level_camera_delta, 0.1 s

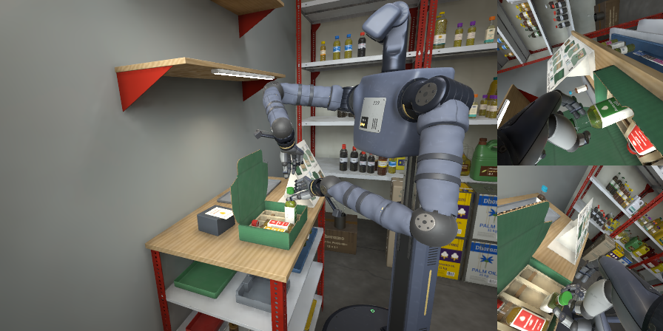R 144 299 1019, 1 100 3, 46 -3 89, 42, tips 15 18 125, 24 75 126, 6 75 126, -10 40 66, -21 39 60. L 151 395 1007, -81 42 40, -44 0 -90, 31, tips 15 -24 124, 24 -69 126, 7 -70 126, -10 -40 66, -21 -39 60. Base. Camera 536, -1 25 97, 100 5 0

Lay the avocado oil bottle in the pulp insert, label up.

R490485546499521502505t500498500i500502500m500502500r500500500l501500499 L499500502500500500492t500496500i500506500m500506500r500500500l500500500 B500500500
